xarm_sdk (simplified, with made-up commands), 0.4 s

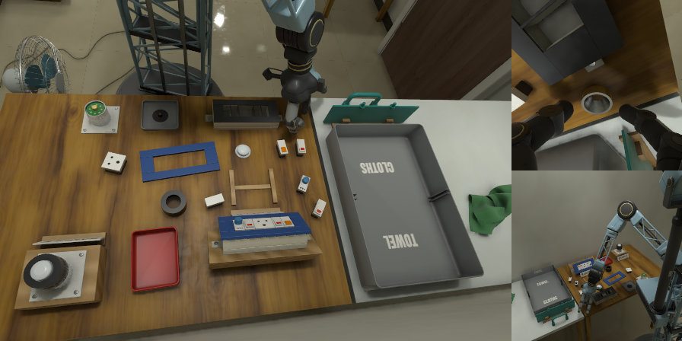R 338 549 38, 9 29 -95, -96 28 0, 59, tips 0 -43 176, 30 125 157, 0 40 178, -30 124 157. Camera 894 406 719, -46 6 -89, -18 97 16
arm.set_servo_cartesian([338.4, 549.2, 38.0, -179.8, 17.8, -106.4])
arm.set_gripper_position(332)
arm.move_thumb(0.0, -42.9, 175.9)
arm.move_index(30.3, 124.9, 156.8)
arm.move_middle(0.0, 39.9, 177.8)
arm.move_ring(-30.3, 124.1, 157.5)

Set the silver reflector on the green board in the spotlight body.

arm.set_servo_cartesian([337.7, 549.2, 25.0, -179.8, 17.9, -106.3])
arm.set_gripper_position(255)
arm.move_thumb(0.0, -35.6, 175.9)
arm.move_index(30.3, 126.1, 156.2)
arm.move_middle(0.0, 32.3, 177.8)
arm.move_ring(-30.3, 125.0, 156.4)
